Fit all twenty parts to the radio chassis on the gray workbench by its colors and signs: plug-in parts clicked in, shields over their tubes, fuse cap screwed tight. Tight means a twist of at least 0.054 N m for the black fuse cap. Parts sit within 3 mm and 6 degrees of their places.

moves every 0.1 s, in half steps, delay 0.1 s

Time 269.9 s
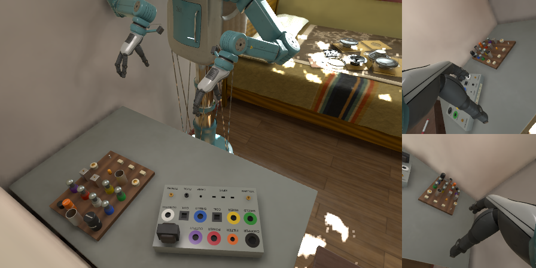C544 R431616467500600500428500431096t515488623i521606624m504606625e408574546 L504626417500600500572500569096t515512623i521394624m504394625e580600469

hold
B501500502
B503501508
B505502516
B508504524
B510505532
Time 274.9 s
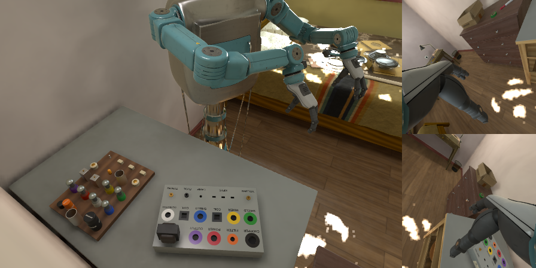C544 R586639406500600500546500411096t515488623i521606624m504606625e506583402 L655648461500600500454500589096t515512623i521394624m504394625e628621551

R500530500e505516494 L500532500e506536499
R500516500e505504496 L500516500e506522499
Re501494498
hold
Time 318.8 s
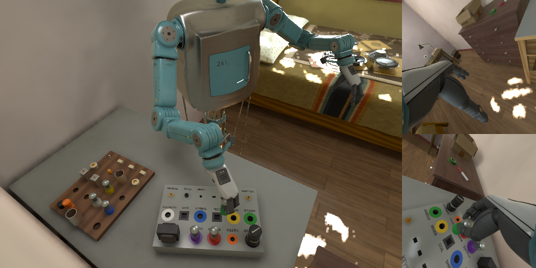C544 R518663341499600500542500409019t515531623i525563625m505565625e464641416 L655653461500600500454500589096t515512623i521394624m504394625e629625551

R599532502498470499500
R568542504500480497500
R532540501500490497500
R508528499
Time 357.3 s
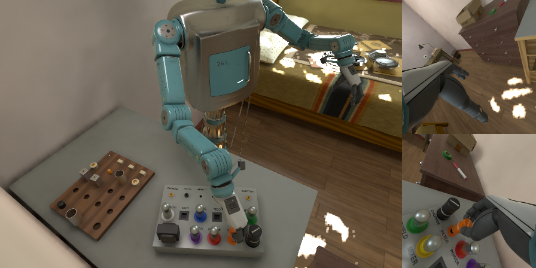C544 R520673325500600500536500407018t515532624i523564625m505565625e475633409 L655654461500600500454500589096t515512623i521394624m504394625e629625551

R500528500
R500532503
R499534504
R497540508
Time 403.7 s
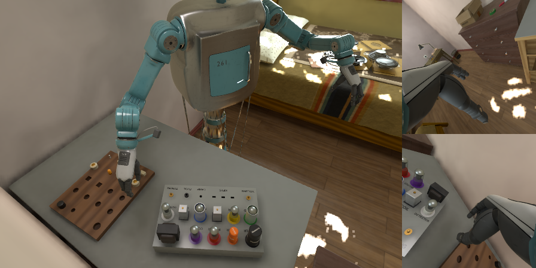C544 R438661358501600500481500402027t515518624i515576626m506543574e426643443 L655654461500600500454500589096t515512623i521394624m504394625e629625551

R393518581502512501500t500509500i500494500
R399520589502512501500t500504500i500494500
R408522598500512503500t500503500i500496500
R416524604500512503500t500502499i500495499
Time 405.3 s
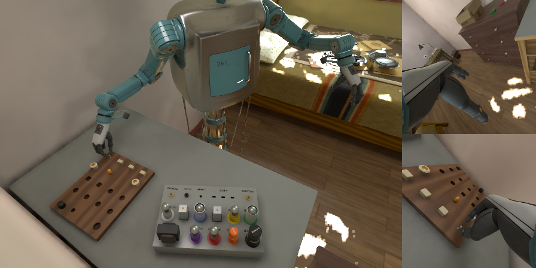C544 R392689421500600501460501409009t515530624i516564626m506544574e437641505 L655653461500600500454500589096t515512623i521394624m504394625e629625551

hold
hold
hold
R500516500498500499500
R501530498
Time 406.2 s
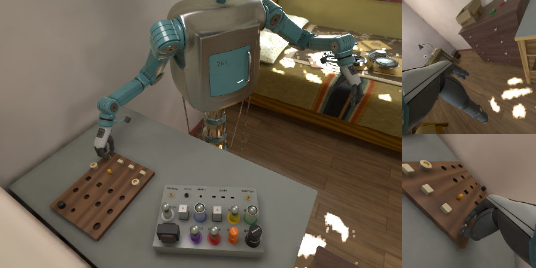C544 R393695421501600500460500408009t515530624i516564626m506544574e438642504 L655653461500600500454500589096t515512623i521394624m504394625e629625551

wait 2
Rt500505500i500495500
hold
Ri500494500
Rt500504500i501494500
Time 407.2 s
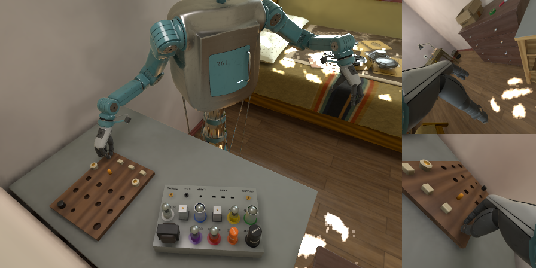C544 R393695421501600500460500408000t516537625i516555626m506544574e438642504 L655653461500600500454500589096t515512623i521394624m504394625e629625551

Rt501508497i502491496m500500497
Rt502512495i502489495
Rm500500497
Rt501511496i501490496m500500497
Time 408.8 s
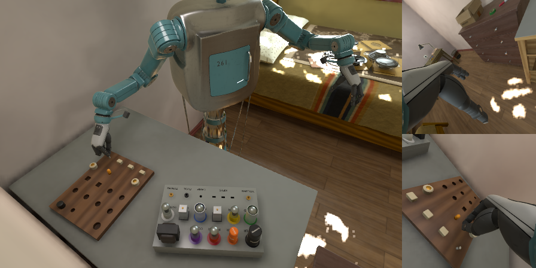C544 R398681411501600500466500406000t515540624i519550625m506544571e431641500 L655653461500600500454500589096t515512623i521394624m504394625e629625551

Ri500497499m500500497
R496502505t500503499i500497499
R488506519500504500500t500498499i499503500m500500501
R480512535500508500500t500492500i498512501m500500505
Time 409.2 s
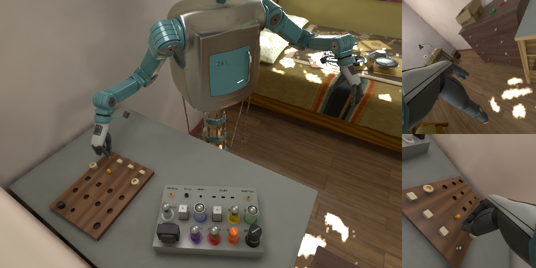C544 R398681411501600500466500406000t515539624i518550625m506544567e431641500 L655654461500600500454500589096t515512623i521394624m504394625e629625551

R474524548500510500500t500489500i497518502m500500506
R472532547502508501500i498516501m500500505
R481534531i499506499m500500502
R493528512500502500500t500499500m500500501
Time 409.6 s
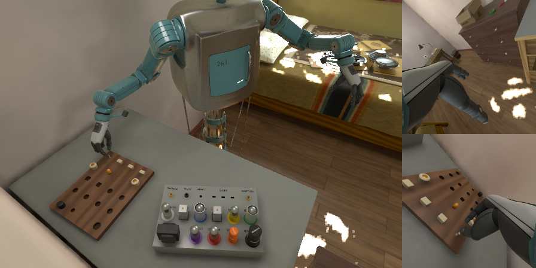C544 R393685419501600500461501408010t514530624i515565627m506544573e434640505 L655653461500600500454500589096t515512623i521394624m504394625e629625551

R499516502t501500500i500499499
R500504500
hold
hold
hold
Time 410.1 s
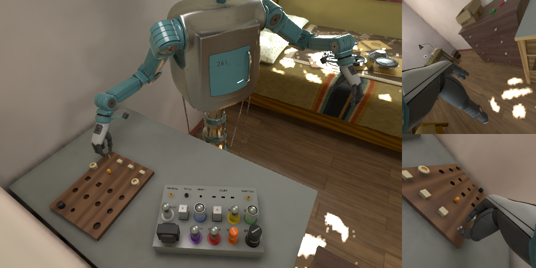C544 R392689421501600500460501408011t515528624i515565626m506544574e436640506 L655653461500600500454500589096t515512623i521394624m504394625e629625551

R500516500
R500532500499500502500t500501500
R500532500
R500520500
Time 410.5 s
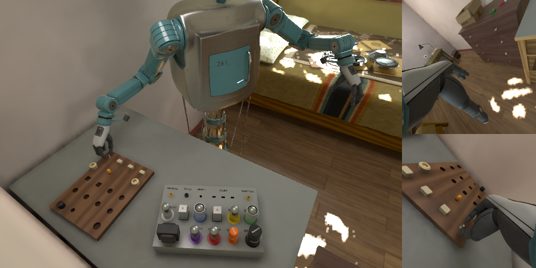C544 R392693421500600500460500408011t515529624i515565626m506544574e437641505 L655653461500600500454500589096t515512623i521394624m504394625e629625551

R500508500
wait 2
Rt500502500i500497500
Rt500504500i501495500
Rt500504500
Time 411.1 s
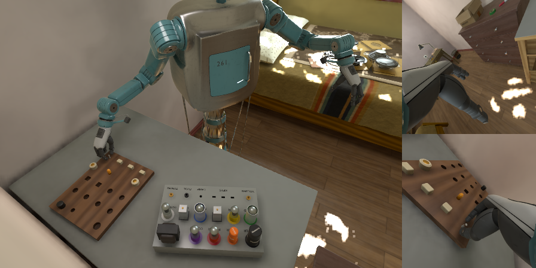C544 R392695421500600500460500408010t515530624i515565626m506544574e437642505 L655653461500600500454500589096t515512623i521394624m504394625e629625551

Rt500504500i501495500
Rt500504500i500495500
Rt500504500i500495500
Rt499504500i500495500
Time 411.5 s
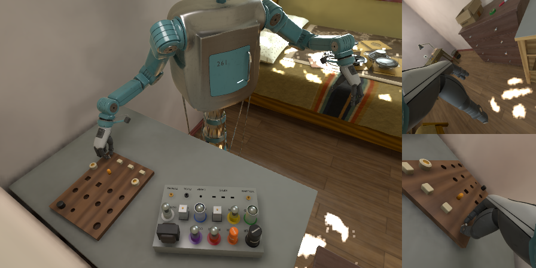C544 R392695421500600500460500408002t515534624i516558626m506544574e437642505 L655653461500600500454500589096t515512623i521394624m504394625e629625551

Rt500504500i501494500
Rt500501500i501498499
Rt501505498i501493497m500500499
R500502500t501509497i501490496m500500497
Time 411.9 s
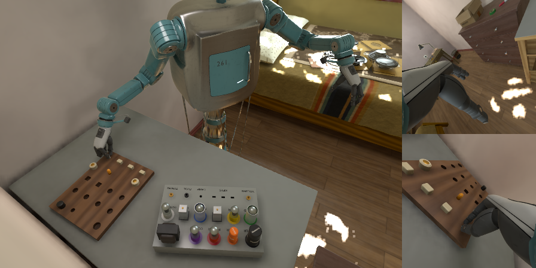C544 R392695421500600500460500408000t515537625i516554626m506544574e437642505 L655654461500600500454500589096t515512623i521394624m504394625e629625551

Rt502513495i502490495
Rt502514495i502492496m500500497
Rt502515495i502491496m500500497
Rt501512496i501488495m500500497
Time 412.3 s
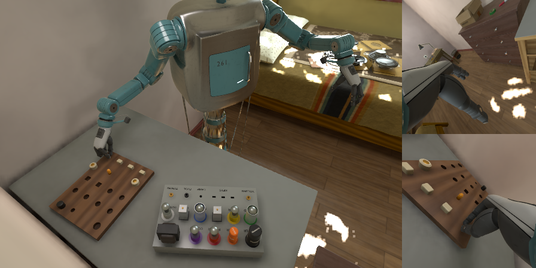C544 R392695421500600500460500408000t515538624i517553626m506544571e437642505 L655654461500600500454500589096t515512623i521394624m504394625e629625551

Rt502511496m500500497
Rt501506498i501492497m500500497
Rt500503499m500500497
Rt500502500i500496499m500500497
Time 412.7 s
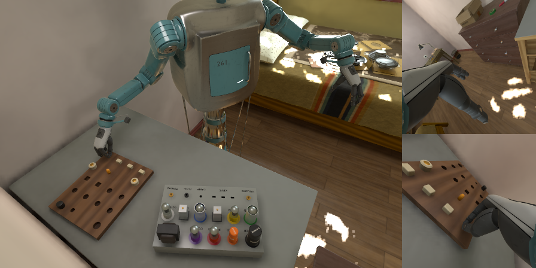C544 R392695421500600500460500408000t515541623i517550625m506544567e438642505 L655654461500600500454500589096t515512623i521394624m504394625e629625551

Rt501504499i501494498m500500497
Rt500492501i499510501m500499508
Rt500491501i498512501
hold
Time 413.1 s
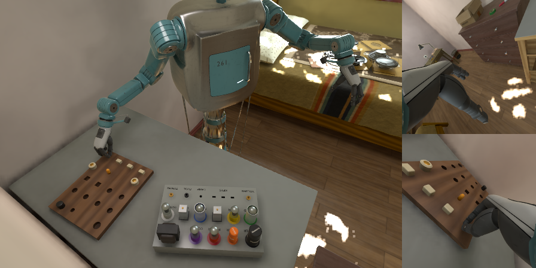C544 R392695421500600500460500408000t515539624i517552625m506543566e438642505 L655654461500600500454500589096t515512623i521394624m504394625e629625551

hold
Ri500502500m500501501
hold
hold
hold
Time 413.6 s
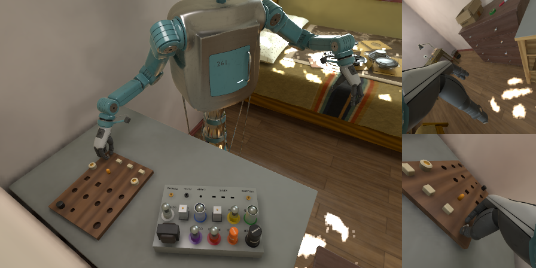C544 R392695421500600500460500408007t515531625i515562626m506544574e437642505 L655653461500600500454500589096t515512623i521394624m504394625e629625551

R497500500
R496500502
R493498502
R492498504
R493500502
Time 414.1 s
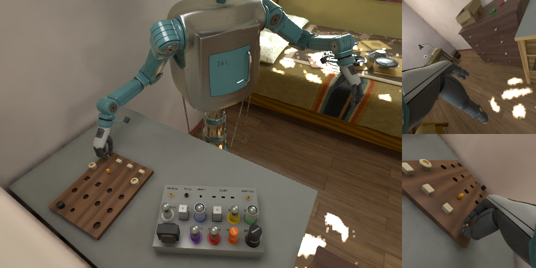C544 R391695421500600500460500408007t515531625i515563626m506544574e437641505 L655653461500600500454500589096t515512623i521394624m504394625e629625551

hold
hold
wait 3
Rt500506500i500494500
R501500498
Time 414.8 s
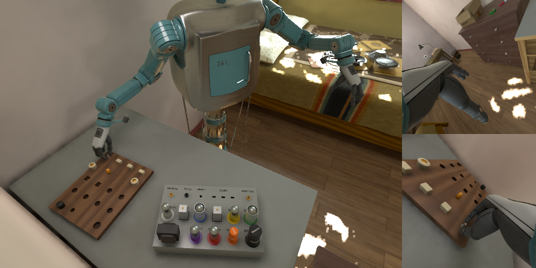C544 R390695422500600500460500408007t515531625i515562626m506544574e436641505 L655653461500600500454500589096t515512623i521394624m504394625e629625551

Rt500506500i501493500
Rt500505500i501493500
Rt500505500i501493500
Rt500503499i500496499
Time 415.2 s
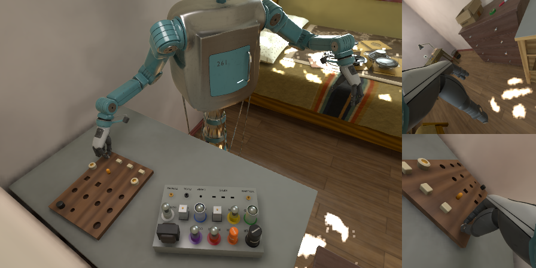C544 R390695421500600500460500408000t515537625i516556627m506544574e436641505 L655653461500600500454500589096t515512623i521394624m504394625e629625551

Rt501506497i501494497m500500497
hold
Ri501497498m500500497
R502488501t501507498i501498498m500500497
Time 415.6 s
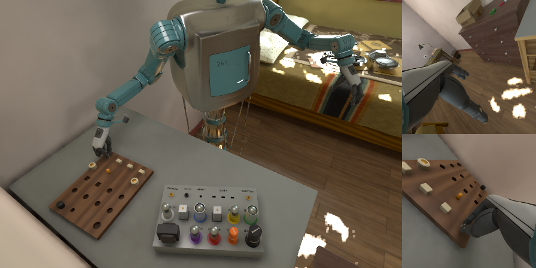C544 R390695421500600500460500408000t515536625i516552626m506544572e436641505 L655653461500600500454500589096t515512623i521394624m504394625e629625551

R502466501
R508446486500498500500t501508498m500500497
R520436457500492500500
R537440428500486500500t500505499i500495499m500500497
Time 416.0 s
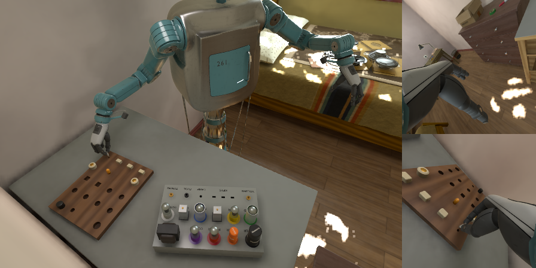C544 R392687419500600500461500408000t515538624i517555625m506544568e435640505 L655653462500600500454500589096t515512623i521394624m504394625e629625551

R553452404501480498500
R566466394501476498500e464520422
R576474394500474500500
R585480399500474500500
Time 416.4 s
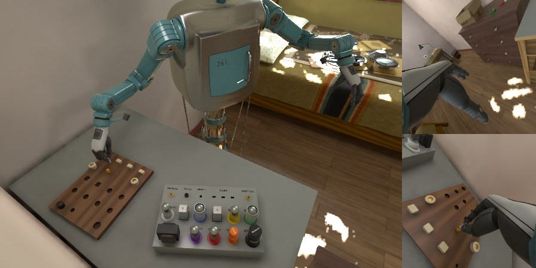C544 R403678400500600500475500403000t515538624i516555626m506544566e427642494 L655654461500600500454500589096t515512623i521394624m504394625e629625551

R592484406500474500500
R598484414500472500500
R605484422500472500500
R612484432498472499500
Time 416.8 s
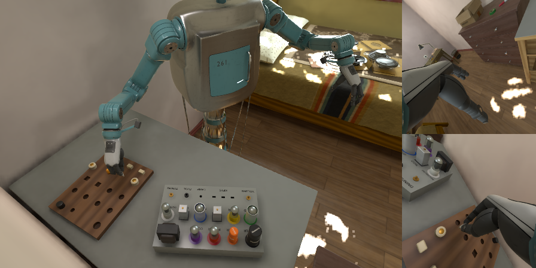C544 R423674380499600501495501400000t515538624i516555626m506544566e423645475 L655653461500600500454500589096t515512623i521394624m504394625e629625551

R618486441498472499500
R622486452498472499500
R626486460501474498500
R629490470501474498500t502505498i501494498
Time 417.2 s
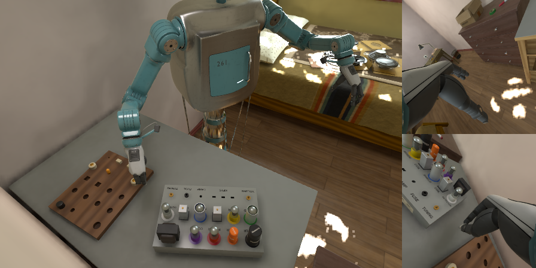C544 R448671369499600501515501401000t515538624i516555626m506544566e425646459 L655653461500600500454500589096t515512623i521394624m504394625e629625551

R630496478500474500500
R621512487498476499500e550516458
R608528494500480497500
R576538500500486497500
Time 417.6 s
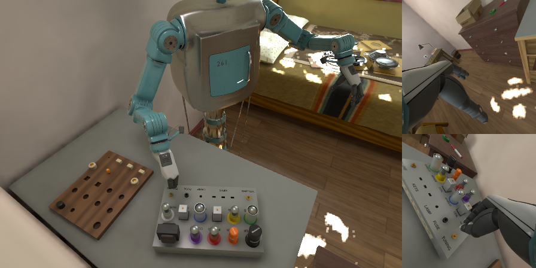C544 R474672364499600501532501405000t516538624i516555626m506544566e433649446 L655653461500600500454500589096t515512623i521394624m504394625e629625551

R537538501
R510530500
R502518501
hold
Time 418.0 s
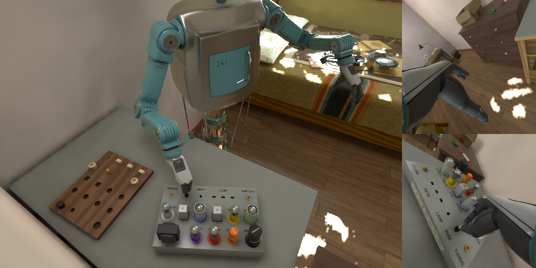C544 R482679364500600501536501407000t516538624i516555626m506544566e438651446 L655653461500600500454500589096t515512623i521394624m504394625e629625551

hold
hold
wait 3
R497504498498500496500t500504499i501495498
R494506495498500493500m500500501
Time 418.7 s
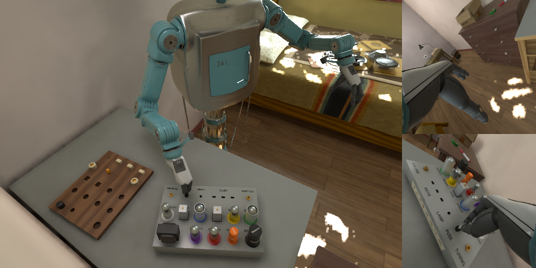C544 R482679365500600501536501407000t516538624i516555626m506544566e438651447 L655654461500600500454500589096t515512623i521394624m504394625e629625551

R494506498498500493500
R498506499i501496499
R500508500
R500510500m500500501
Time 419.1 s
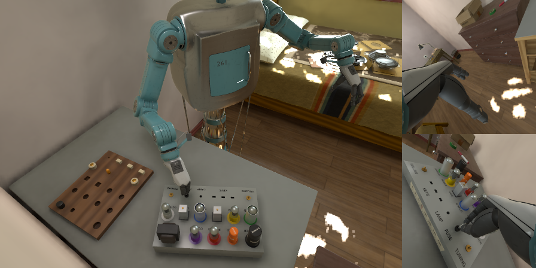C544 R481681364504600499536498407000t516537624i516555626m506544567e437651448 L655653461500600500454500589096t515512623i521394624m504394625e629625551

hold
hold
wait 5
R500502500
hold
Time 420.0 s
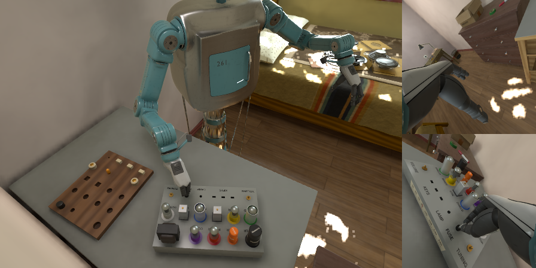C544 R481682364504600499536498407000t516537624i517555626m506544568e438651449 L655653461500600500454500589096t515512623i521394624m504394625e629625551

hold
hold
R500506500
R500512500
R500516500
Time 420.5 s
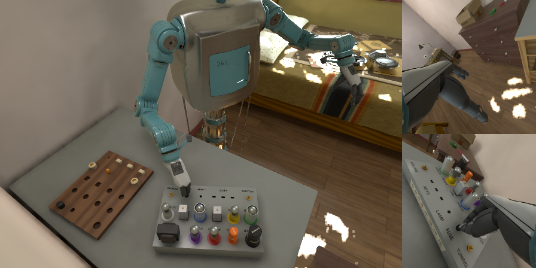C544 R481683364504600499536498407000t516537624i517555626m506544568e438651449 L655653461500600500454500589096t515512623i521394624m504394625e629625551

R500514500
R500512500
R500508500
hold
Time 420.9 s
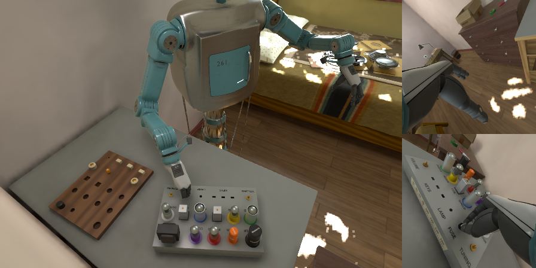C544 R481686364504600499536498407000t516537624i517555626m506544568e438652450 L655653461500600500454500589096t515512623i521394624m504394625e629625551

hold
R500500500
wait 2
Rt500502499i500498499
Rt500499500i500499500
Ri500501500
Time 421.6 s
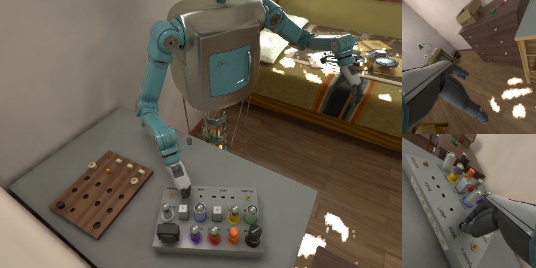C544 R481686364504600499536498407000t516537624i517555626m506544568e438652450 L655653461500600500454500589096t515512623i521394624m504394625e629625551

Rt500498500i500502500
Rt500498500i500503500
Rt500497500i500503500
Ri499505500m500500502
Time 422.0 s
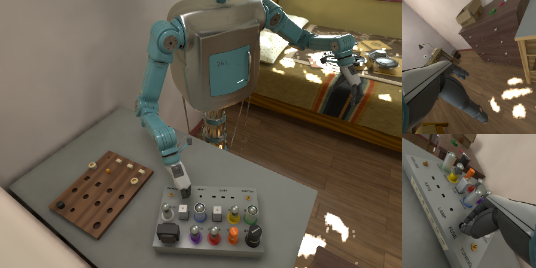C544 R481686364504600499536498407001t515535624i517557626m506544568e438652450 L655653461500600500454500589096t515512623i521394624m504394625e629625551

Ri499503500m500499503
Rm500499504
Rm500499503
R500486500m500500502
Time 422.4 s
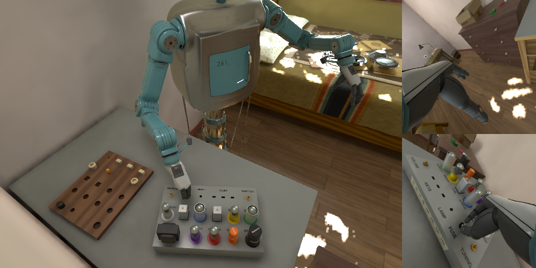C544 R481686364504600499536498407004t515533624i516561626m507543571e438652450 L655653461500600500454500589096t515512623i521394624m504394625e629625551

R500464500m500500502
R500442500
R500434500
R500446500
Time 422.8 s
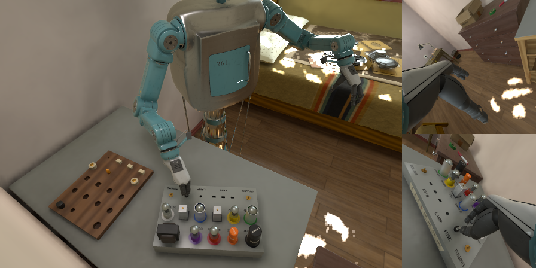C544 R481677364504600499536497407004t515533624i516561626m507543573e437651448 L655653461500600500454500589096t515512623i521394624m504394625e629625551

R500474500
R500494500
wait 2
Rt500498500i500503500m500501501
Rt499489502i500514502m499501510
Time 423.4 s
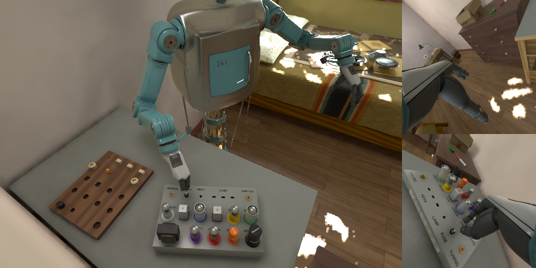C544 R481672364504600499536498407004t515533624i516561626m507543574e436650445 L655653461500600500454500589096t515512623i521394624m504394625e629625551

Rt499474503i502527502m498514535
Rt500463500i505536500m497543548
Rt501466497i507530497m499557539
Rt501478496i506519497m502549517
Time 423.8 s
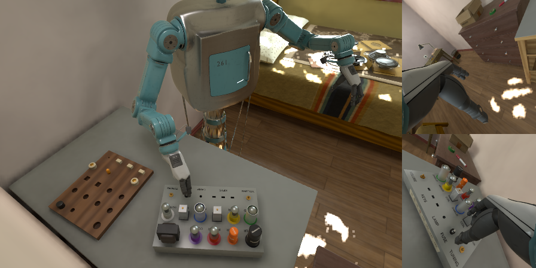C544 R481672364504600499536498407062t515503627i519593627m504567618e436650445 L655653461500600500454500589096t515512623i521394624m504394625e629625551

Rm503526502
Rm502510499
hold
R494490498t500506501i501494500m500495499
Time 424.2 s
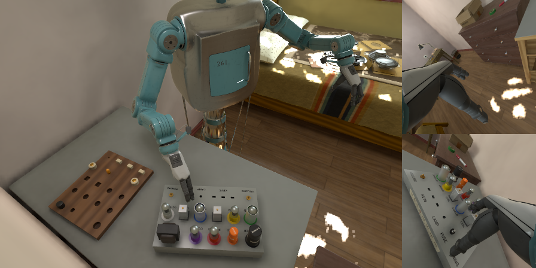C544 R481672364504600499536498407096t516488623i523604625m506605626e436650445 L655653461500600500454500589096t515512623i521394624m504394625e629625551

R485472496500504500500t500512502i501489501m500489500
R458462488502512501500t499516501i500488500m500488500
R422466481502522501500t499513500i500489500m500488500
R391478475502530501500t500510500i500489500m500488500
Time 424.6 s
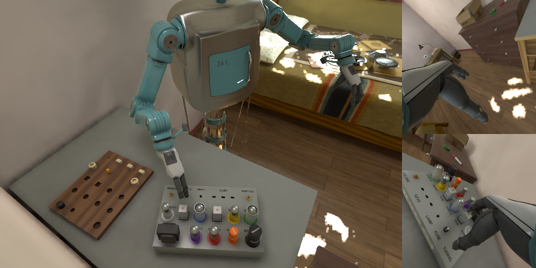C544 R475667362503600499530498405077t515502625i524592626m506594625e435649444 L655654461500600500454500589096t515512623i521394624m504394625e629625551

R377494474502536501500t500510500i500488500m500488500
R373504476502536501500t500513500i500489500m500488500
R372510480502536501500i500488500m500488500
R373512486500538503500t500509500i500495500m500490500
